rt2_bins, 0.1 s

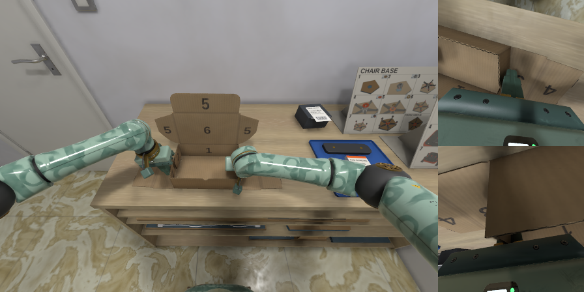R 547 -77 27, 55 -1 -84, 0 100 -1, 2. L 501 190 49, 5 -22 -97, 1 98 -22, 0. Base. Head 0 48. Camera 163 0 566, 67 0 -74, 0 -100 0

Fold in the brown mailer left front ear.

0 128 128 128 128 128 128 255 126 116 128 128 131 128 255 128 128 128 128 128
